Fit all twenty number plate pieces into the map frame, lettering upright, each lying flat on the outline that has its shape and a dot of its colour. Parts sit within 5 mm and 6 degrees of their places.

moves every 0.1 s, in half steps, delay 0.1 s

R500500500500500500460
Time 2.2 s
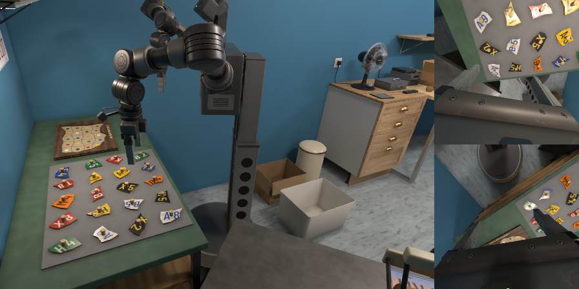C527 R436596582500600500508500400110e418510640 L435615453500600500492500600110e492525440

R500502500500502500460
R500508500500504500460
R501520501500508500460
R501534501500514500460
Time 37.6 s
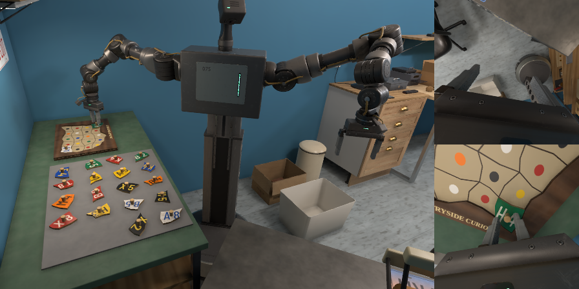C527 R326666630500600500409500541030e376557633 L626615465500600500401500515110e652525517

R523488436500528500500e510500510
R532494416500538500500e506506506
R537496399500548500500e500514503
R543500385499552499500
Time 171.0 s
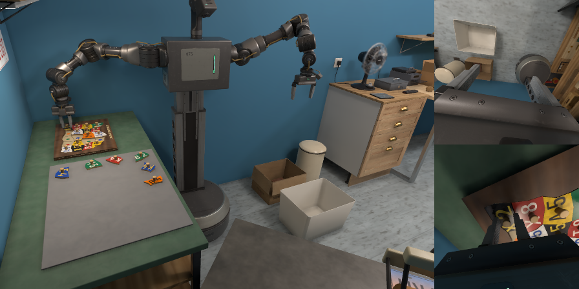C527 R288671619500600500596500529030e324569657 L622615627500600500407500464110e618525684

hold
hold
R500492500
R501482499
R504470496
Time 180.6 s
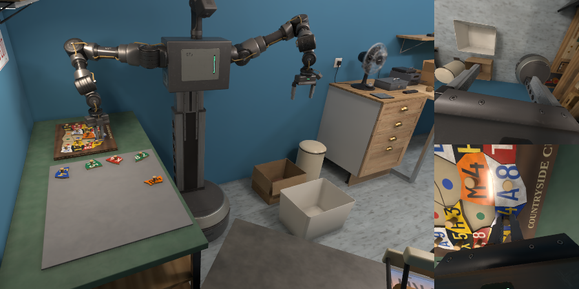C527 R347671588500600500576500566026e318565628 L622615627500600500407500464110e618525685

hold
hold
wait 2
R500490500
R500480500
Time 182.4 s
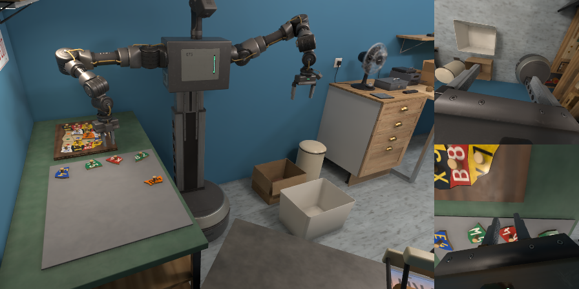C527 R375663550500600501576500566030e329571580 L622615626500600500407500464110e618525685

R553510432e549506422
R538508447
R524510470
R513508484
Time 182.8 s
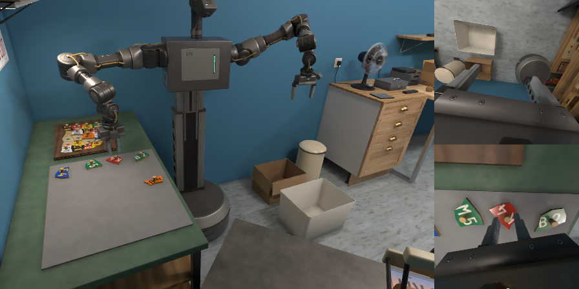C527 R383665539500600501576500566030e336572569 L622615626500600500407500464110e618525684

R504504493
hold
hold
hold
R501512501
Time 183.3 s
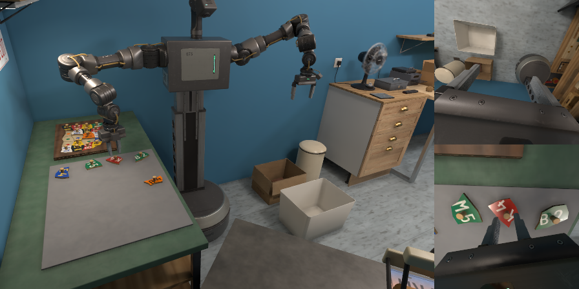C527 R384665538500600500576500566030e338572567 L622615627500600500407500464110e618525685

R500526503
R499534501
R500532500500500500479
R500522500
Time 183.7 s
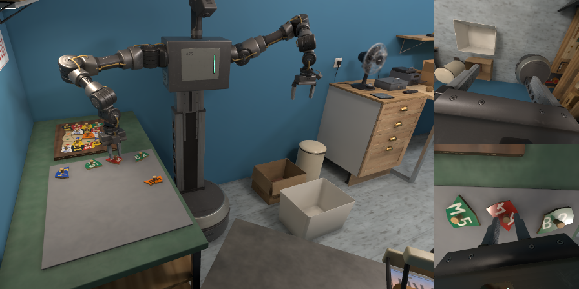C527 R384671538500600500576500566030e339575566 L622615627500600500407500464110e618525685

R500510500
hold
hold
hold
R500502500500500500495
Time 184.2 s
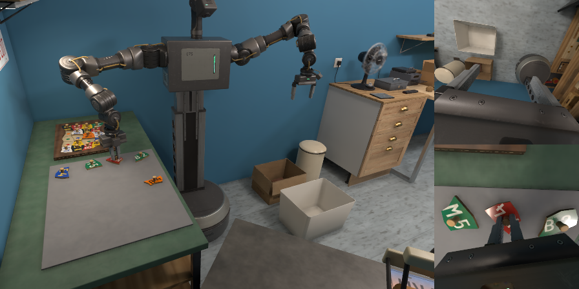C527 R385672538500600500575500566015e339575566 L622615627500600500407500464110e618525685

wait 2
R500488500
R499472501
R494454503
R489448506500502500500
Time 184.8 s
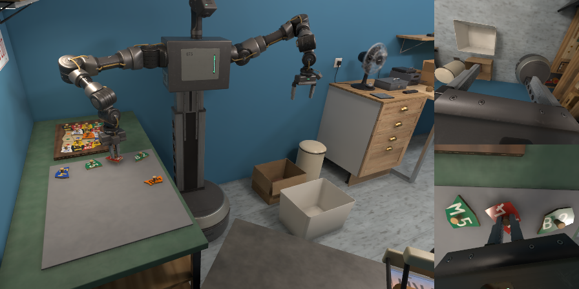C527 R384669538500600500576500566015e338574566 L622615626500600500407500464110e618525685

R476452510500508500500
R462466516500512500500
R442478525500518500500
R424488532500524500500
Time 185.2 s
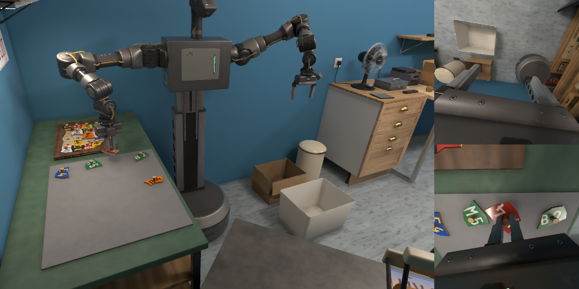C527 R379660541500600500579500561015e334571572 L622615627500600500407500464110e618525685

R406496539500530500500
R394500545500534500500
R389500548500536500500
R387500549500536500500e466492601
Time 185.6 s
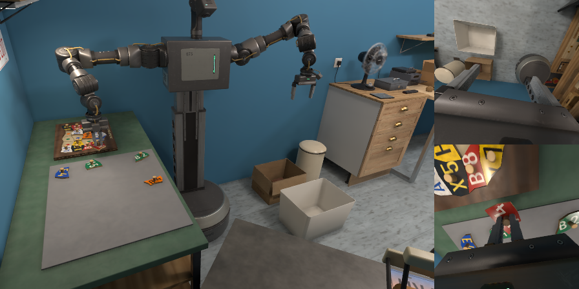C527 R359659549500600500590500543015e325568589 L622615627500600500407500464110e618525685

R387498549501536501500e473496596
R387500549499536501500e481496594
R387500549499536501500e485490586
R390500546500536500500e491492572
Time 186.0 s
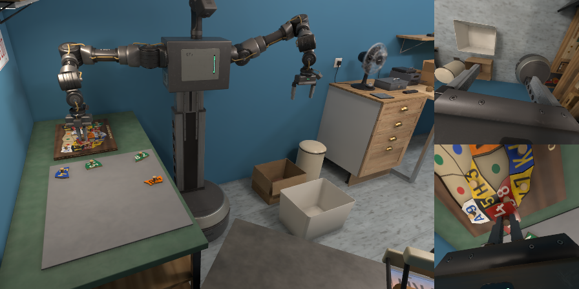C527 R337659559500600500598500518015e319567609 L622615627500600500407500464110e618525685

R399502544501532501500
R413504538501528501500
R430512529500522503500
R449522520499516501500
